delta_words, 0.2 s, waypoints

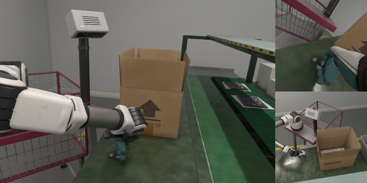R -43 495 692, 1 100 0, -26 0 97, 9, tips 18 27 107, 19 57 108, 6 44 66, -10 41 59. Camera 496, 1 31 95, 100 -5 0

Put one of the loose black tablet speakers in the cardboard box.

R left 1 up 10 close 3t499501498i501495497m500501499r500501498
